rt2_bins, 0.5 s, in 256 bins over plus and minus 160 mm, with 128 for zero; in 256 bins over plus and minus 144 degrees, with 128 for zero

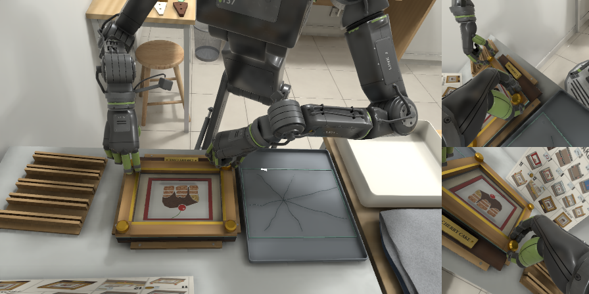R 464 -121 857, -1 -1 -100, 86 52 -1, 26, tips 15 27 124, 24 69 125, 6 67 125, -10 40 65, -21 39 59. L 362 85 856, -1 0 -100, -19 98 0, 26, tips 15 -27 125, 25 -68 126, 6 -68 125, -10 -40 66, -21 -39 59. Base. Camera 828 210 1452, -64 -20 -75, -39 92 9

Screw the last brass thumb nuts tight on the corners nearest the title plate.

0 129 128 127 128 128 141 250 131 146 120 126 120 125 128 120 124 128 128 125 129 128 126 128 128 128 128 128 141 250 130 110 120 127 138 124 127 136 124 128 128 127 128 128 126 128 128 128
